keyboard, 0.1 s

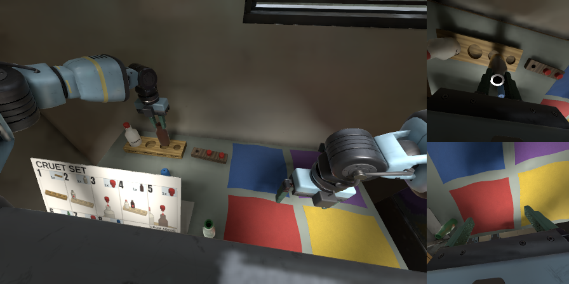R 241 424 166, 0 100 0, 99 0 -14, 110. L -226 439 492, 2 100 0, 99 -2 -14, 27. Base. Head 8 48. Camera 1407, 0 74 67, 100 0 0

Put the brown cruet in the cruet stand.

L> a2 w1 x5
